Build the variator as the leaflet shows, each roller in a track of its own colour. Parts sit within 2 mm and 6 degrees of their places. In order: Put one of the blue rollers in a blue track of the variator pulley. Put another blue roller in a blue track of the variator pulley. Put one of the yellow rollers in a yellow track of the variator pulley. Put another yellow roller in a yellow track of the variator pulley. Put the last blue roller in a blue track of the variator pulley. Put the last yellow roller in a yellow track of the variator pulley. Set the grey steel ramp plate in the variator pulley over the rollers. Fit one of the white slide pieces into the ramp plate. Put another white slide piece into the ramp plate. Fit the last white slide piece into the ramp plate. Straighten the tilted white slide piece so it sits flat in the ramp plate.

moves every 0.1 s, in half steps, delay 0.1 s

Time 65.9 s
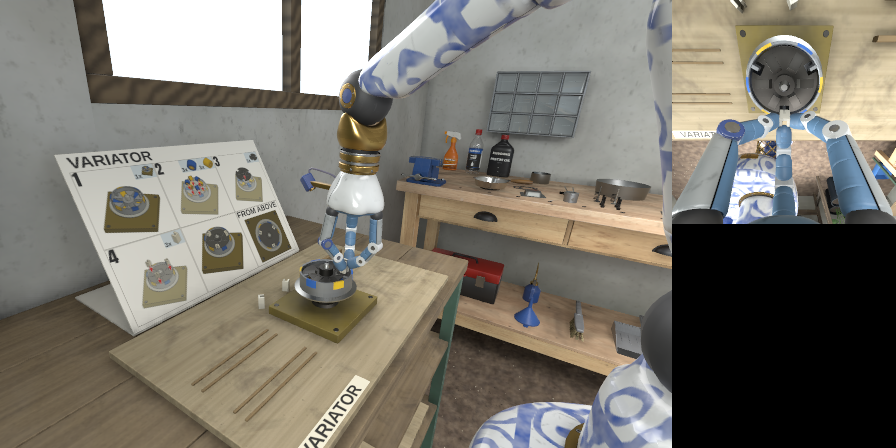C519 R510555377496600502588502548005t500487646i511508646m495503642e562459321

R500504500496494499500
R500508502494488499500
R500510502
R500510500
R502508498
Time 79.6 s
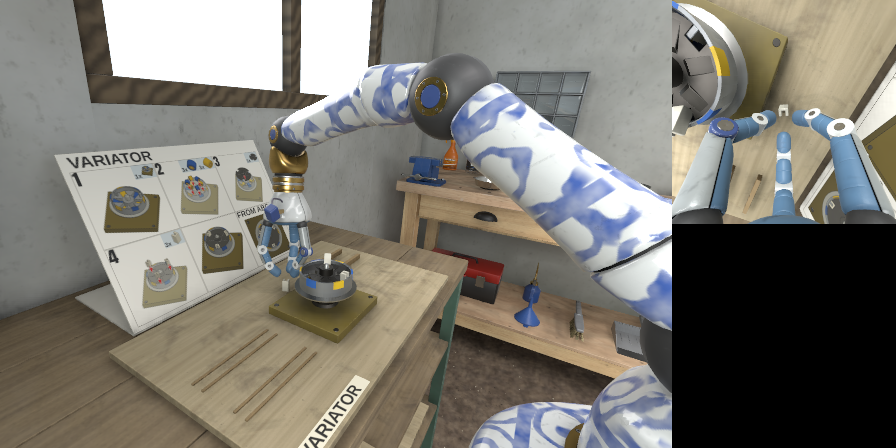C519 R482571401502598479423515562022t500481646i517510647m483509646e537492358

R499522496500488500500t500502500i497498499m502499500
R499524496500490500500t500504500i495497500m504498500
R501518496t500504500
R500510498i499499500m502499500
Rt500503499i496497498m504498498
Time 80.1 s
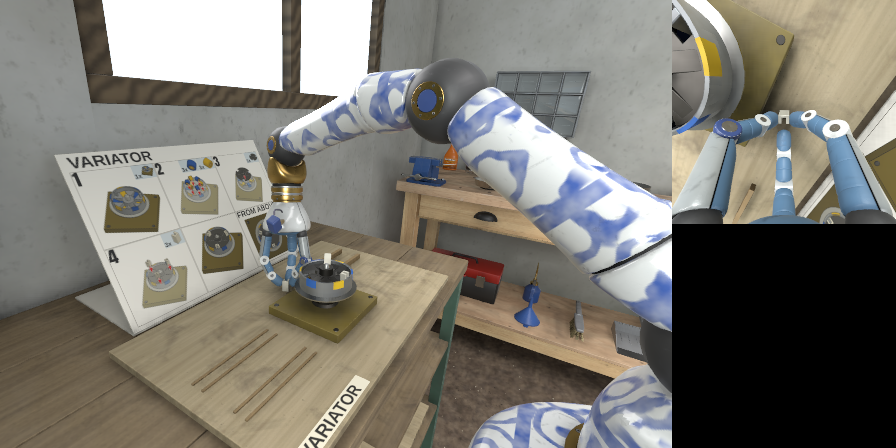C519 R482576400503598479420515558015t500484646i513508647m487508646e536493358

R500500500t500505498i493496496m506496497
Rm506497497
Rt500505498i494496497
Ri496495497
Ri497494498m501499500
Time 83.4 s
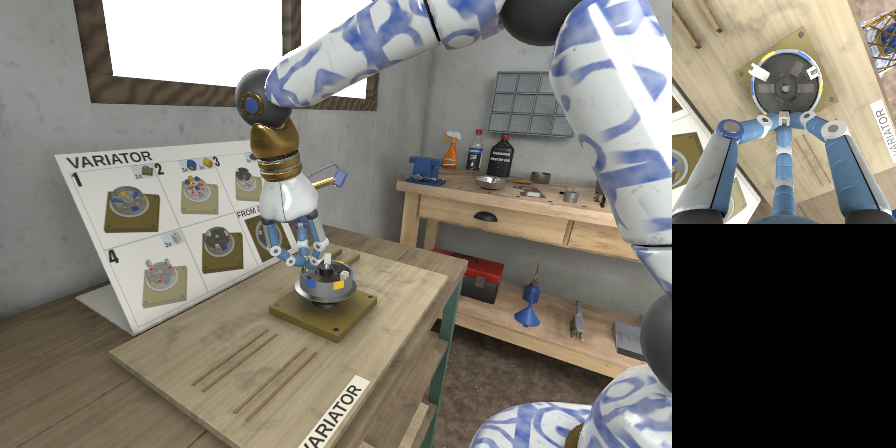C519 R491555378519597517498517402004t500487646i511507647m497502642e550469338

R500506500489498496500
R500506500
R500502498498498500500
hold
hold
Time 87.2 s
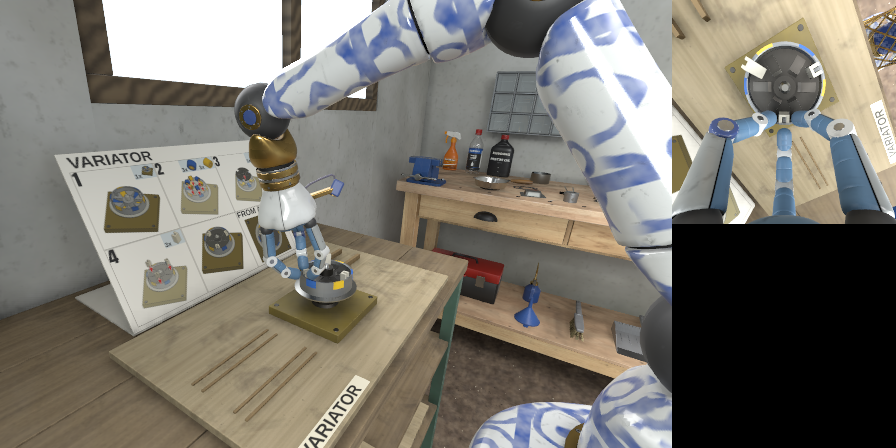C519 R491559377521597511500512401017t500481646i516510646m489507644e549471340

R502478502500512502500m496502502
R503462507497528506500t500499500m497501501
R509466518492554509500m498501501
R515478529490576510500
R516490535486588508500
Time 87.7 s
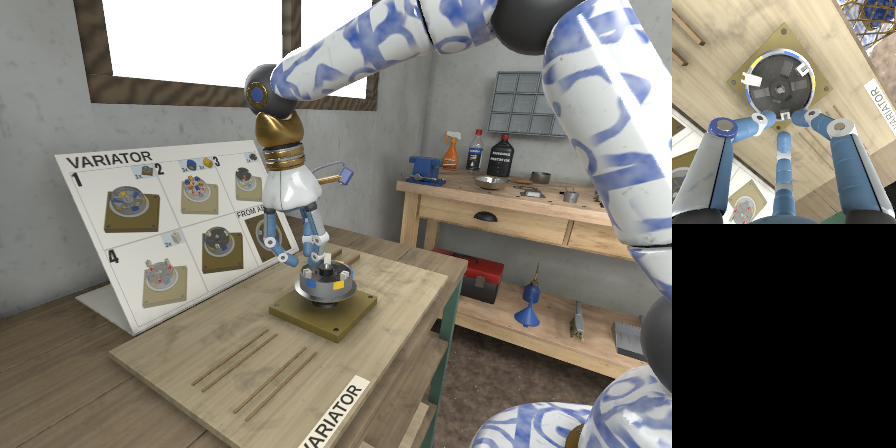C519 R493553381517599500463506407022t500481646i516510647m484509646e551470342

R516496533485588503500
R514502533482588499500
R515502531481588495500
R515504531480586488500
R515504531478586484500
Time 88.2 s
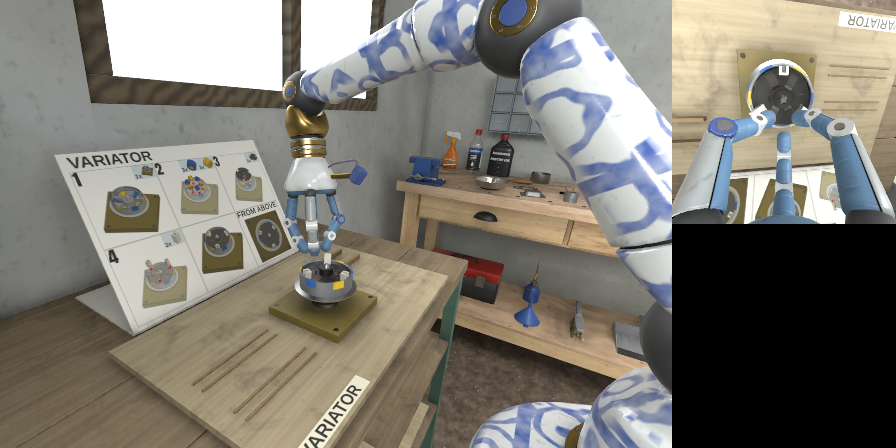C519 R496553388509597476411498455022t500480646i516510647m484509646e551475349

R515506531477584480500
R517508531478582478500
R517510531476578473500
R516510533476572473500
R512512526481552478500
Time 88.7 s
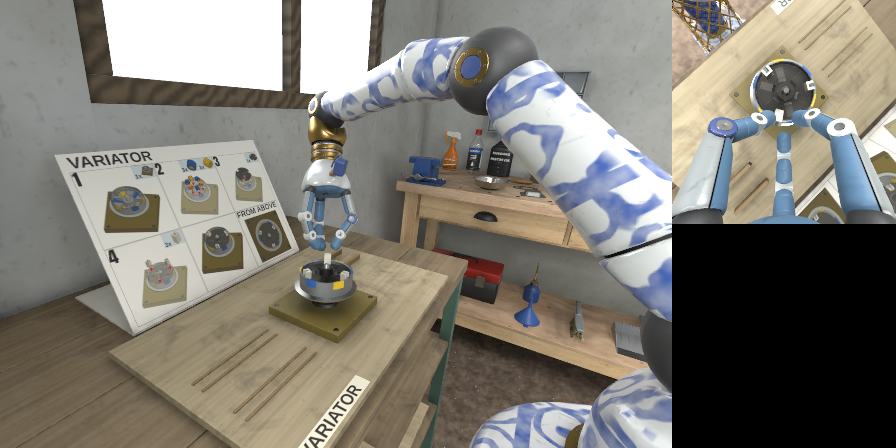C519 R500554395501588452405516528022t500480646i516510647m484509646e549485360

R509512518488530486500
R505506507493514493500
R502502502
hold
R500500500
hold
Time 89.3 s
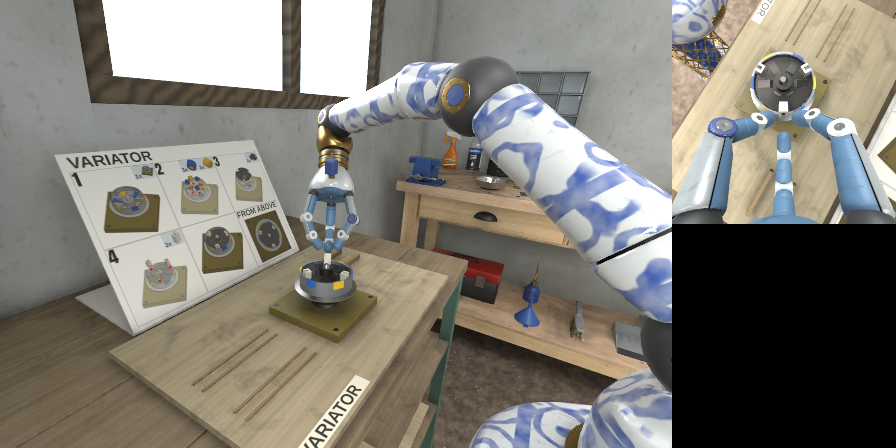C519 R502556398499584445415527544022t500480646i516510647m484509646e548492366

hold
hold
R501510494504500501500
R500518488506500499500t500502500i498499500m502499500
R500518486t500504500i496498500m504498500
R502514490
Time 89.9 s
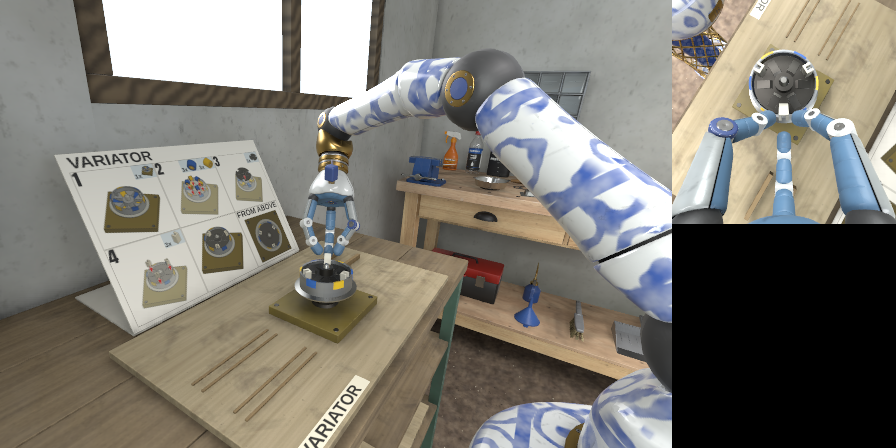C519 R502559397499585448415526545020t500481646i516509647m484509647e548490365

R501508496t500504500i496498500m504498500
Rt500501500i497498499m502499499
Rt500504498i493495497m506496497
Rt500504498m506496497
Rt500505498i493496497
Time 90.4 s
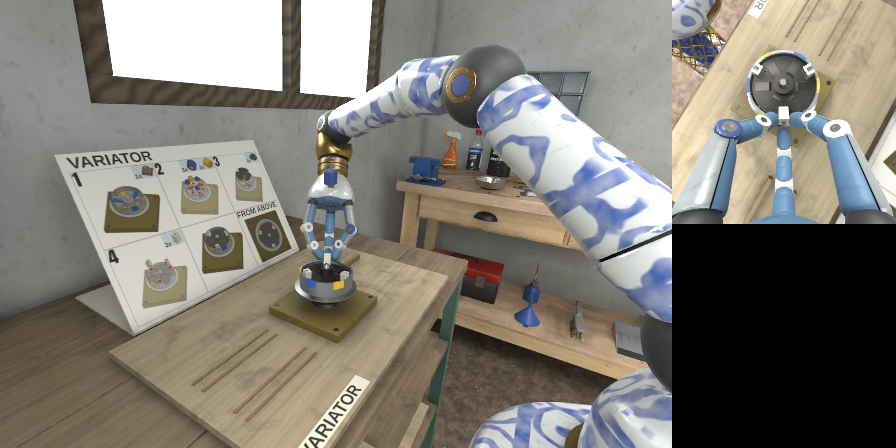C519 R501560396499585448415526545010t500485646i512507646m490506645e548489364

hold
hold
Ri494495497
hold
hold
hold
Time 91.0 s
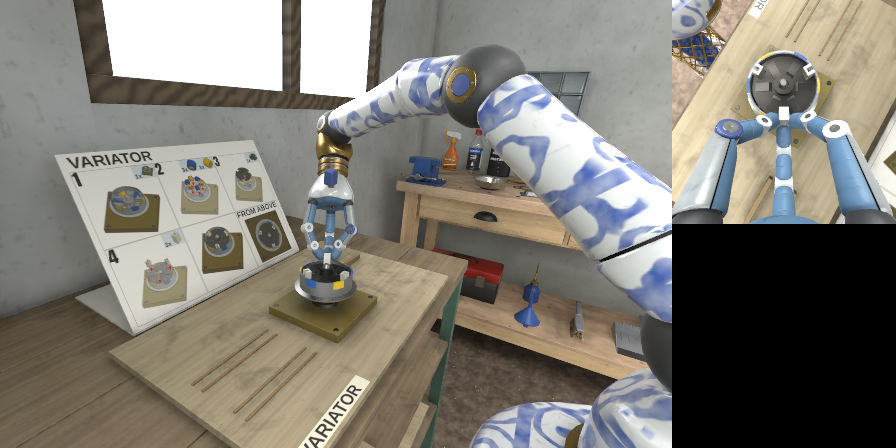C519 R501560396499585448415526545007t500486646i511508646m494503644e548489364

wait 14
Ri495494497
hold
hold
hold
hold
hold
hold
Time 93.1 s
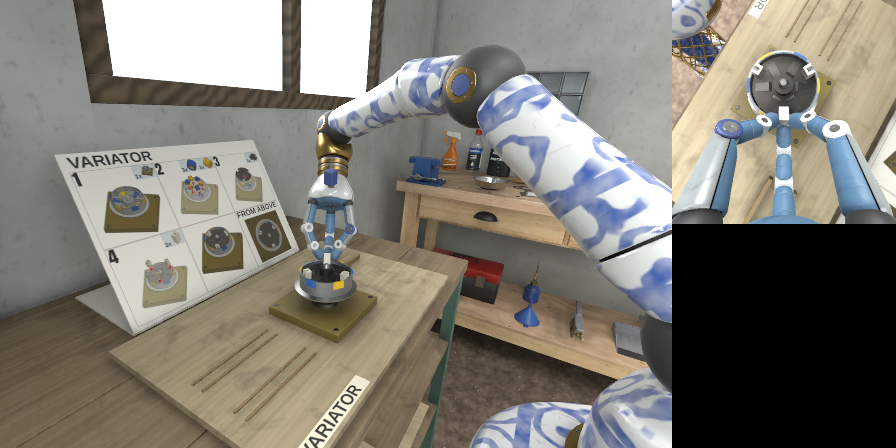C519 R501560396499585448415526545007t500486646i512508646m494503644e548489364

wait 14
Ri496493497
hold
hold
R502502498
hold
hold
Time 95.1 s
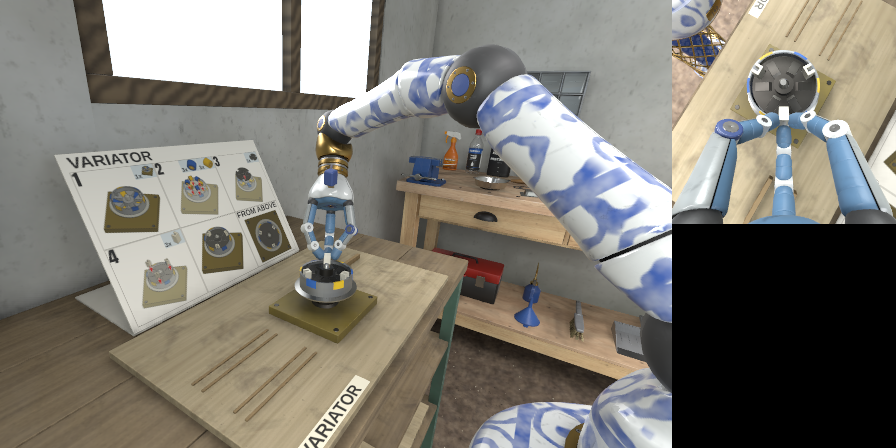C519 R502560396499585448415526545007t500486646i512507646m494503644e548489364

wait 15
Ri497494498
hold
hold
hold
hold
hold
R500496500
R500488498504500499500
R501482496520500500500i497495498
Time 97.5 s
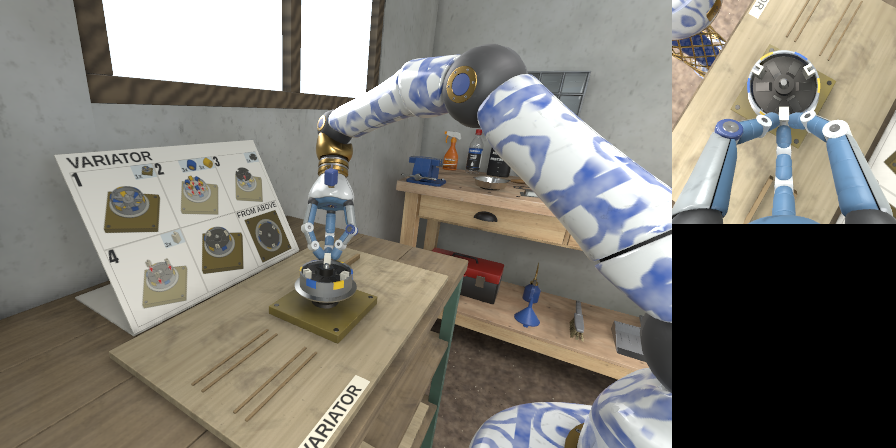C519 R502560396499585448415526545007t500486646i512507646m494503644e548489364

R501480494537500498500t500502499i498497499m498501501
R500480490551500499500
R500484488559498498500
R501488484562498497500t500503499i497496498
R501492484562500497500t500504499i496495498m501500500
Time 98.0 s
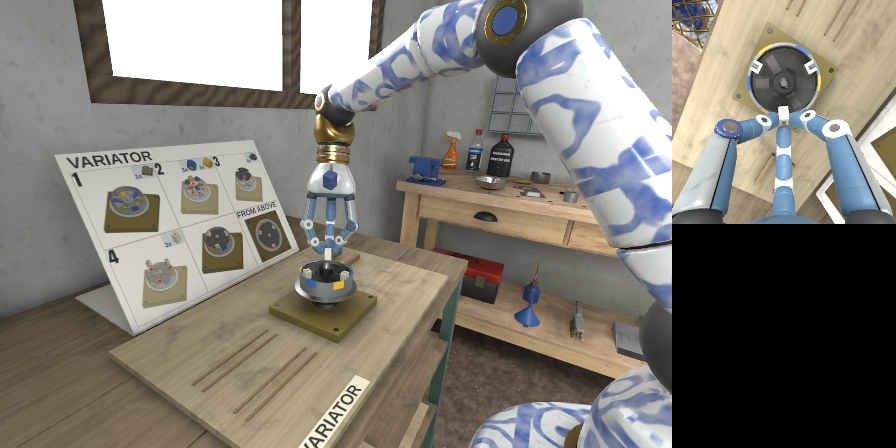C519 R502556395499598480415510551009t500486646i512507646m492504644e552473347

R501494484560500496500t500504498i495495497m502499499
R501494482553500497500t500505498i494494497m503499499
R498496487533500498500m502499499
R497498495512500500500
R500500502t500504498i497495498m499501500
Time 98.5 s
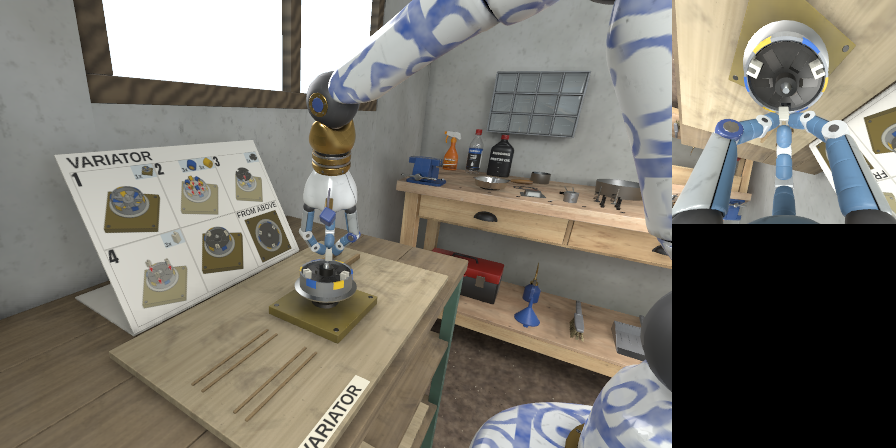C519 R502554392501596526415487550007t500486646i511507646m494503644e558462327

Rt500503499i498496499m498501501
hold
hold
R498502502
R498502502498502500500
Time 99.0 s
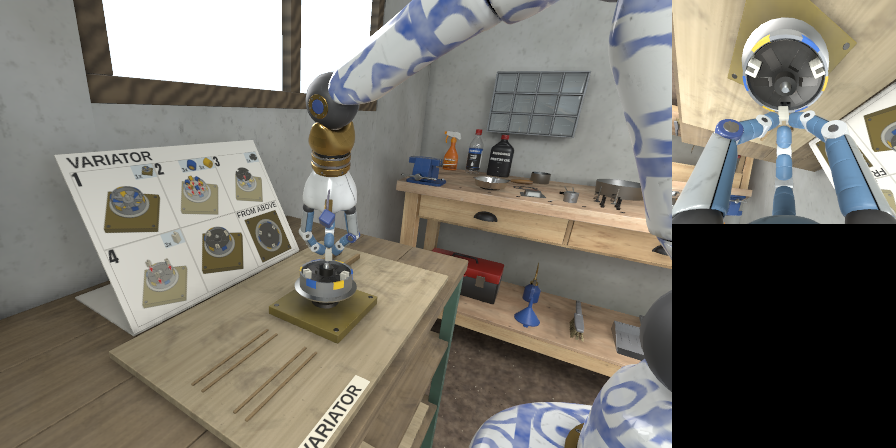C519 R502554392501596527415486550008t500486646i512507647m493504644e558462327

hold
R500500500
hold
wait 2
R500500500502500502500
R500500500503502505500
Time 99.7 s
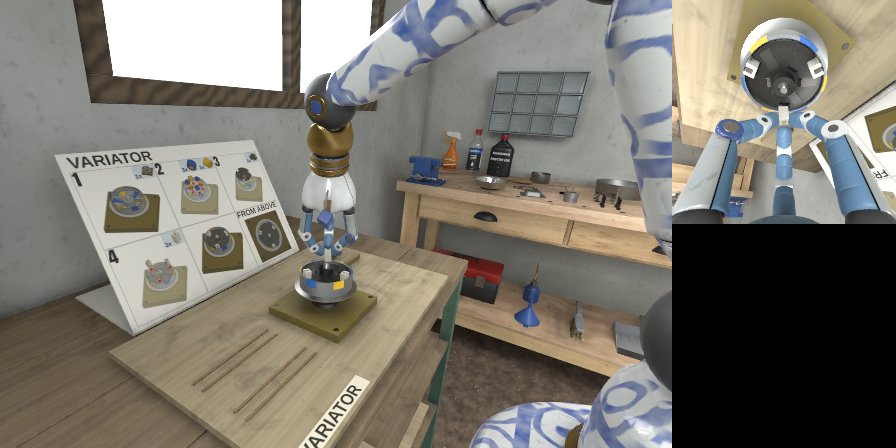C519 R501555392501596527415487551008t500486646i512507647m493504644e557462327

R500498498
hold
R500500500
hold
hold
hold
